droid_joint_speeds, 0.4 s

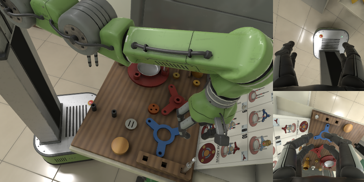R joints 38 11 66 31 125 142 -83, 476 -506 1061, -1 2 -100, -98 18 2, 27, tips 19 -22 146, 18 22 147, -18 22 147, -18 -21 147. L joints -16 -32 7 91 158 77 -96, 208 160 696, 0 0 -100, 0 -100 0, 126, tips 18 74 147, 18 -74 147, -18 -74 147, -18 74 147. Torso joints 831. Base. Camera 265 -697 1526, 14 57 -81, 98 -16 6

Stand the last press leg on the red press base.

[0.14, 0.23, -0.32, -0.02, 0.16, -0.22, 0.08, 0.78, 0.000, 0.000, 0.000, 0.000, 0.000, 0.000, 0.000, 0.000, 0.000, 0.000, 0.000, 0.000, 0.01, 0.00, 0.00, 0.00, 0.00, 0.00, -0.01, 0.00, 0.000, 0.000, 0.000, 0.000, 0.000, 0.000, 0.000, 0.000, 0.000, 0.000, 0.000, 0.000, 0.000, 0.000, 0.000, 0.000]
